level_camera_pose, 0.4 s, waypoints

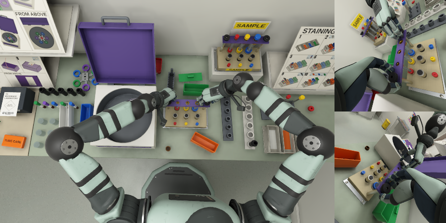R 173 894 268, 1 100 0, -100 1 -8, 32, tips 13 17 105, 20 62 106, 6 62 105, -9 34 54. L 5 895 268, 1 100 -1, -71 0 -70, 32, tips 13 -17 104, 20 -61 105, 5 -61 106, -8 -35 51. Base. Camera 1036, 0 97 25, 100 0 0
R543723317501600500400501492032t500500500i500500500m500500500r500500500 L501724317501600499429500430032t500500500i500500500m500500500r500500500 B500500500

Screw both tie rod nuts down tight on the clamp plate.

R543724317500600499443499418032r500500501 L501724317501600499509499400032i500499500m501500499r500501504
